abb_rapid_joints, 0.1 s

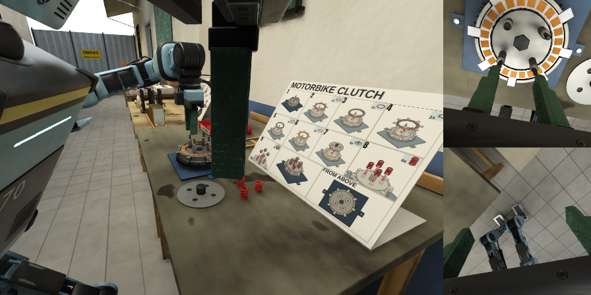R joints 160 65 -91 111 -61 114 -107, 398 -338 253, 0 0 -100, -35 -94 0, 110. L joints 136 54 -87 119 105 -99 79, 435 239 123, -1 0 -100, 21 -98 0, 40. Torso joints 336. Base. Camera 389 -398 307, 21 91 -36, 98 -22 1
T_ROB_R: MoveAbsJ [159.9,64.6,-91.3,111.0,-61.3,114.1,-106.9], vmax, fine, tool0;
T_ROB_R: g_MoveTo 110.0;
T_ROB_L: MoveAbsJ [136.4,54.0,-86.6,118.7,105.4,-99.3,78.6], vmax, fine, tool0;
T_ROB_L: g_MoveTo 40.0;
Set_torso [336.5];
Set_base [0.0,0.0,0.0];

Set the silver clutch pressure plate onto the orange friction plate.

T_ROB_L: MoveAbsJ [136.3,53.1,-86.6,118.8,105.5,-99.1,79.6], vmax, fine, tool0;
